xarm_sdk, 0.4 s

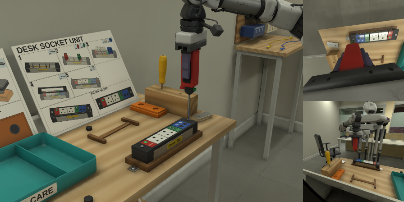R 666 147 1004, 0 0 -100, -46 89 0, 42. Base. Camera -115 748 1281, 80 -48 -35, -51 -86 1
arm.set_servo_cartesian([665.7, 146.9, 1004.1, -179.9, 0.2, -152.8])
arm.set_gripper_position(323)
base.move(0.0, 0.0, 0.0)

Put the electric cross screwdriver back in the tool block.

arm.set_servo_cartesian([681.5, 137.9, 1039.0, -179.6, 0.5, -162.3])
arm.set_gripper_position(255)
